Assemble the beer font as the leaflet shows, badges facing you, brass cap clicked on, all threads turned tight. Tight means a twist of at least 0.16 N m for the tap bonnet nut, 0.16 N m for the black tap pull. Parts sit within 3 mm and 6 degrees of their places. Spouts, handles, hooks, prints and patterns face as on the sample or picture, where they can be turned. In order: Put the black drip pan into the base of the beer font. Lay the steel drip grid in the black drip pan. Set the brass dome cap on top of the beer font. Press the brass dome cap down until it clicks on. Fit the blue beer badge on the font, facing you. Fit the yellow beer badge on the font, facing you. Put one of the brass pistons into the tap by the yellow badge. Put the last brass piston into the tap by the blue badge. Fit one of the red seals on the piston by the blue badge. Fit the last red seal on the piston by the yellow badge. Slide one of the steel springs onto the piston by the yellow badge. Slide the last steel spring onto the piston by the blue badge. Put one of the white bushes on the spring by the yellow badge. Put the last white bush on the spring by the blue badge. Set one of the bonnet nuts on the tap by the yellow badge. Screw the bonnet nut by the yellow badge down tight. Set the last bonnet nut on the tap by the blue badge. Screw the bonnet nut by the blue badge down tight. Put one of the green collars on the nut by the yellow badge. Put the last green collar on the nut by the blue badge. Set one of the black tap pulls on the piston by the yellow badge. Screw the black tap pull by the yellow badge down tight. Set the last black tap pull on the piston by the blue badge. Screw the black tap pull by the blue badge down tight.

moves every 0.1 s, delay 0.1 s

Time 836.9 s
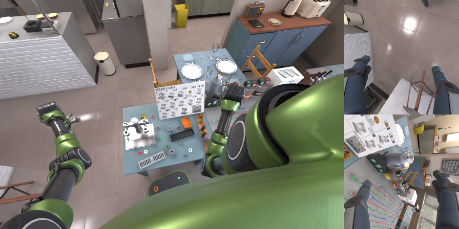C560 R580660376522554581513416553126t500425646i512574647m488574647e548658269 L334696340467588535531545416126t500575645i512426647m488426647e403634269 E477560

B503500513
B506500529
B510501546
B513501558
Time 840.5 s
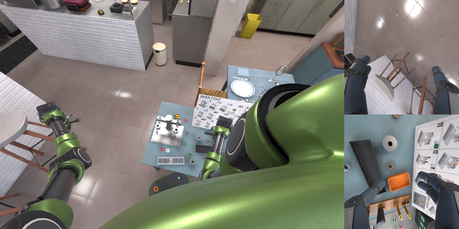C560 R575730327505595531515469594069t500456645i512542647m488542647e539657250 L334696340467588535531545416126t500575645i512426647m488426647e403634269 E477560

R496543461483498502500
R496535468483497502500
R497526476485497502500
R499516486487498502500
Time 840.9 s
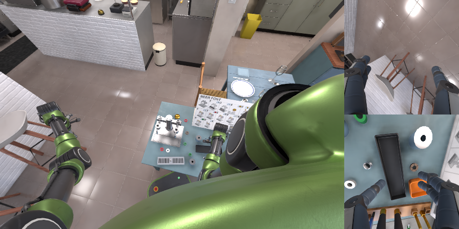C560 R573744314502600510512490599069t500456645i512543647m488543647e541657252 L334696340467588535531545416126t500575645i512426647m488426647e403634270 E477560

R500510493490499502500 L501499499
R501504498493500501500
hold
hold
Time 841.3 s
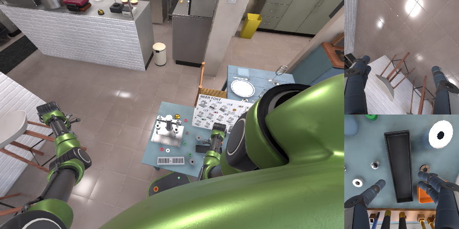C560 R573745313500600502512498599069t500456645i512543647m488543647e543658256 L334696340467588535531545416126t500575645i512426647m488426647e403634269 E477560

hold
R502505499
R503511499501499500500
R504519499
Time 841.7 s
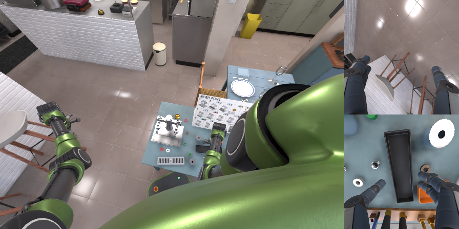C560 R574747313501600502511498599069t500456645i512543647m488543647e543658257 L334696340467588535531545416126t500575645i512426647m488426647e404634270 E477560

R504523499
R503523499
R502519499
R501511499
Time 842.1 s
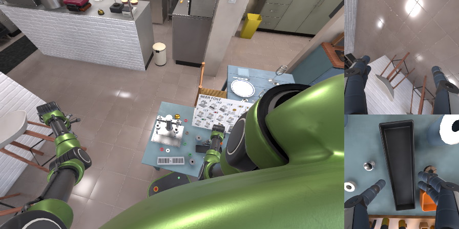C560 R575755313500600502511498599069t500456645i512543647m488543647e544658260 L334696340467588535531545416126t500575645i512426647m488426647e403634269 E477560

hold
hold
hold
Rt500505500i500495500m500495500
hold
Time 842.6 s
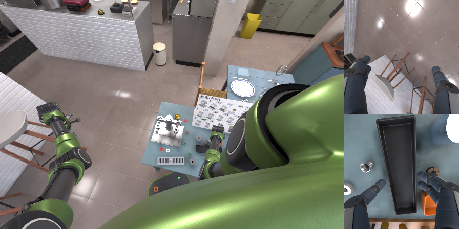C560 R575756313501600502511498599069t500456645i512542647m488542647e545658261 L334696340467588535531545416126t500575645i512426647m488426647e403634269 E477560

Rt500505500i500495500m500495500
Rt500505500i500495500m500495500
Rt500505500i500495500m500495500
Rt500505500i500495500m500495500
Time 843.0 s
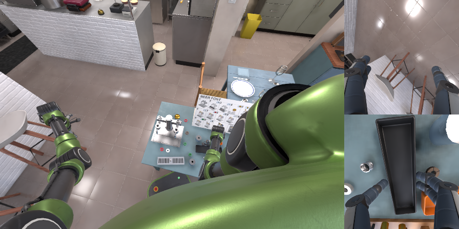C560 R575756313501600502511498599057t500463646i512537647m488537647e545658261 L334696340467588535531545416126t500575645i512426647m488426647e403634269 E477560

Rt500501500i500499500m500499500
Rt500507499i500495499m500495499
Rt500513497i500491498m500491498
Rt500517496i500488498m500488498
hold
Ri500487498m500487498
hold
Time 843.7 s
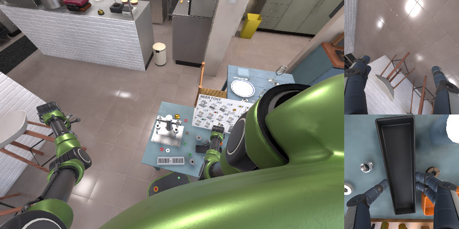C560 R575756313501600502511498599052t500465645i512535646m488535646e545658261 L334696340467588535531545416126t500575645i512426647m488426647e403634269 E477560

hold
R500493499
R500486500500498501500
R498478501500489500500
R495473502500478500500
R487471506500468500500
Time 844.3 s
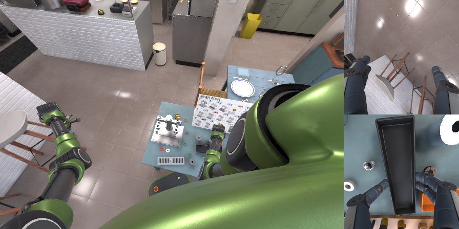C560 R574751313500600502504498600052t500465645i512535646m488535646e543658257 L334696340467588535531545416126t500575645i512426647m488426647e403634269 E477560

R480472511500462500500
R473475515500458500500
R468478517500457500500
R465480518500457500500
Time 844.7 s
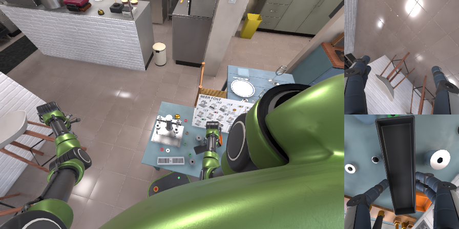C560 R567741317499600502459498591052t500465645i512535646m488535646e544657252 L334696340467588535531545416126t500575645i512426647m488426647e403634270 E477560

R463480518500458500500
R463479517501458500500
R463477515501458500500
R463475513500457501500
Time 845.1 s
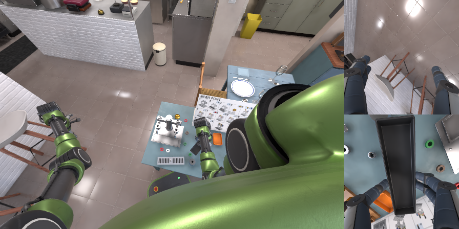C560 R553733324499600501416498553052t500465645i512535646m488535646e548657250 L334696340467588535531545416126t500575645i512426647m488426647e403634269 E477560

R463474511500457501500
R463473508500458501500
R462473506501458500500
R461473503501458500500
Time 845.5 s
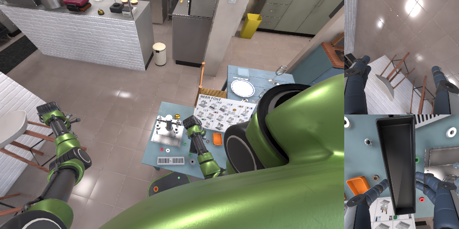C560 R540724328498600500400498504052t500465645i512535646m488535646e552656248 L334696340467588535531545416126t500575645i512426647m488426647e404634269 E477560

R459474501500457500500
R456477498500458501500
R453481497500458501500
R449487495500458501500
